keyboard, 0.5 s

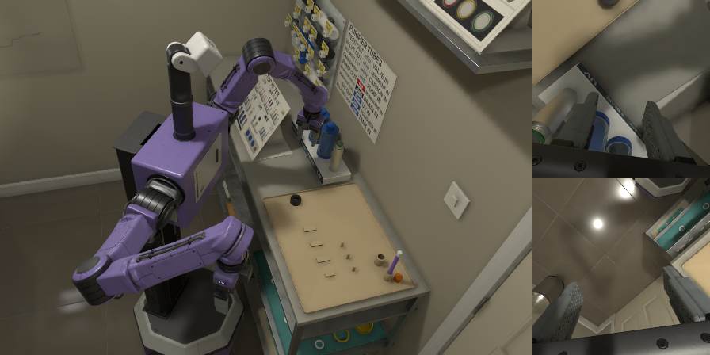R -18 965 554, 0 100 0, 34 0 94, 94. L 244 1156 1347, 0 100 0, -87 0 50, 53. Base. Camera 1366, 5 72 70, 100 -7 0

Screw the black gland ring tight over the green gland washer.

L> a17 f87 s92 q14 z6
